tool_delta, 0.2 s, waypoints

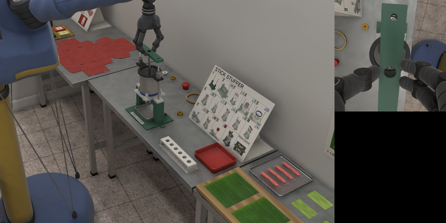R -76 958 1958, -1 100 1, -85 0 -53, 30, tips 0 -27 176, 15 26 177, -15 26 177. Base. Camera 1330, 1 56 83, 100 -1 0

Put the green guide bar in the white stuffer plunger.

R502504506499500500485t500518494i500486495m500486496 B500500500
